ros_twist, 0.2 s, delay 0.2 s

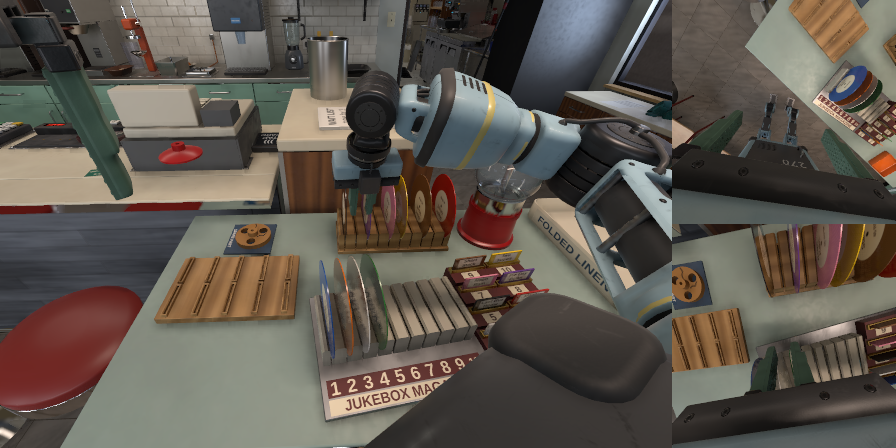R 512 -330 235, 18 -9 -98, -43 -90 0, 20. L 362 48 466, 0 0 -100, 0 -100 0, 110. Base. Head -32 38. Camera 149 -46 554, 67 -42 -62, -53 -85 0

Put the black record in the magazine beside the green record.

right_twist: {linear: {x: 0.221, y: -0.088, z: 0.005}, angular: {x: -0.01, y: -0.01, z: -0.10}}
right_gripper: {position: 0.020}
left_twist: {linear: {x: 0.000, y: 0.000, z: 0.000}, angular: {x: 0.00, y: 0.00, z: 0.00}}
left_gripper: {position: 0.110}
cmd_vel: {linear: {x: 0.000, y: 0.000}, angular: {z: 0.00}}
head: {pan: 0.00, tilt: 0.00}
